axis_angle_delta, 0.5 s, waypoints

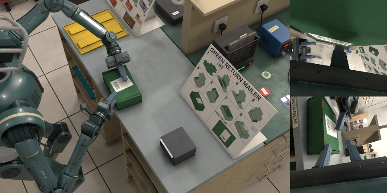R 449 -105 966, 72 67 -19, 18 8 98, 41. L 537 -3 945, 4 -87 -48, 100 4 0, 0. Base. Camera 247 -1022 2278, 21 54 -82, 93 -38 -1

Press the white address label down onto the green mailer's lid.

right position: 0.5 -5.5 2.2; rotation: 0.81 -0.52 0.26 0.4
left position: -2.0 -0.1 -1.0; rotation: 0.83 -0.31 -0.47 0.1
base: 0.0 0.0 0.0
